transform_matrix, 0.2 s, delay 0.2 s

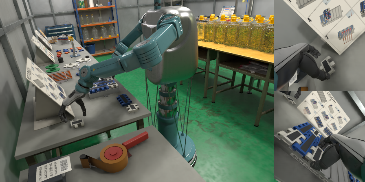R 410 -56 910, 15 0 -99, 96 25 14, 56, tips 15 11 124, 21 82 125, 4 82 125. L 582 369 901, 0 0 -100, -98 -22 0, 72, tips 15 -4 125, 21 -90 125, 4 -90 126. Base. Camera 390 1154 1365, -13 -89 -43, -98 18 -8
right matrix: -0.251 0.957 0.145 0.410 0.967 0.253 0.002 -0.056 -0.035 0.141 -0.989 0.910; gripper: 0.056; thumb: 0.015 0.011 0.124; index: 0.021 0.082 0.125; middle: 0.004 0.082 0.125
left matrix: 0.218 -0.976 -0.001 0.582 -0.976 -0.218 0.002 0.369 -0.002 0.001 -1.000 0.901; gripper: 0.072; thumb: 0.015 -0.004 0.125; index: 0.021 -0.090 0.125; middle: 0.004 -0.090 0.126
base: 0.000 0.000 0.000

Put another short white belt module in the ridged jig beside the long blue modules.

right matrix: -0.251 0.957 0.144 0.410 0.967 0.254 0.002 -0.056 -0.035 0.139 -0.990 0.910; gripper: 0.061; thumb: 0.015 0.008 0.124; index: 0.021 0.085 0.125; middle: 0.004 0.086 0.125
